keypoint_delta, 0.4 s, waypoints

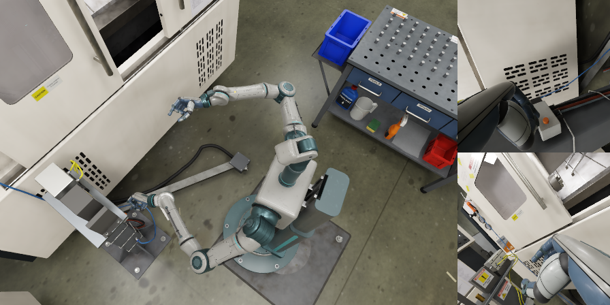R -188 1057 675, -56 19 -81, -82 1 57, 19, tips 15 21 122, 15 74 123, 7 36 86, -8 32 78, -19 32 70. L -432 1438 364, -68 50 -54, 62 0 -79, 0, tips 21 -45 80, 18 -50 119, 6 -37 89, -9 -31 78, -20 -32 71. Camera 2066, 4 90 43, 100 -4 0

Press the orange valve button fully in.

R501500500504501497497500502t500500500i500500500m500500500r500500500l500500500 L498504498500500500500500500t500500500i501500499m500501498r501500500l501499500
